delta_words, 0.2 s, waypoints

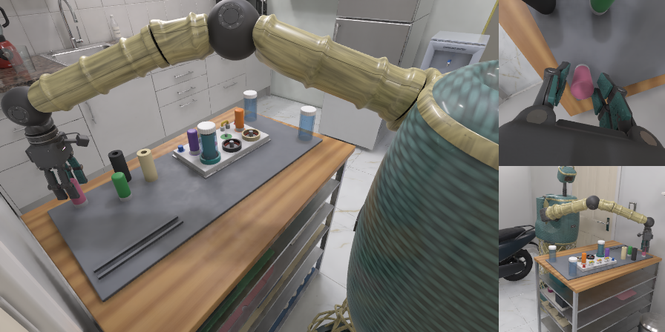R -491 467 550, 0 100 1, 15 1 -99, 50. Base. Camera 546, -1 60 80, 100 2 0

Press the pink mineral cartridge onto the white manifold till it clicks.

R down 3 tipaway 0 close 26 B500500500
